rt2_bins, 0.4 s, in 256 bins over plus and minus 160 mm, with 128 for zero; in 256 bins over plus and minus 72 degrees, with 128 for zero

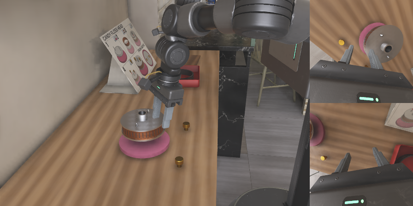R 526 -165 150, 34 7 -94, 20 -98 0, 66. L 579 201 133, 17 -4 -98, 42 -90 11, 47. Base. Camera 629 941 562, -4 -89 -45, -100 7 -5

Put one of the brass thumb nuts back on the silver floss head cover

0 128 128 128 128 128 128 102 98 168 87 130 142 181 159 128 128 128
